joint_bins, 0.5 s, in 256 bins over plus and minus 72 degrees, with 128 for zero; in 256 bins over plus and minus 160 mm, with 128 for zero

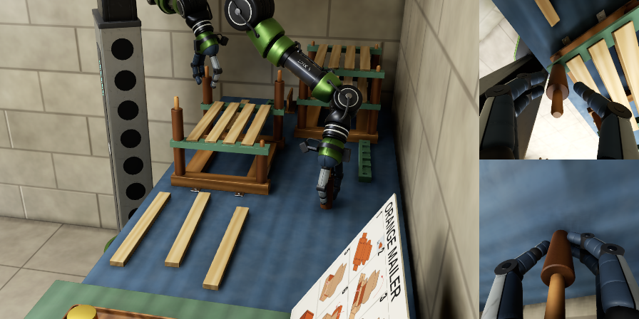R joints 50 20 40 -49 -67 -70, 303 -619 37, -5 -5 -100, 73 68 -7, 23, tips 0 -20 145, 12 20 146, -12 19 146. L joints -85 -17 114 -12 -58 -161, 132 -114 205, 0 0 -100, 36 -93 0, 42, tips 0 30 145, 12 -29 146, -12 -29 146. Torso joints 816. Base. Camera -268 -1667 688, 28 86 -43, 95 -31 0

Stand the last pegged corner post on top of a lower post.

131 107 178 138 109 105 13 128 132 126 128 123 126 128 123 126 135 122 140 118 119 144 87 128 128 128 128 128 128 128 128 128 128 128 128 128
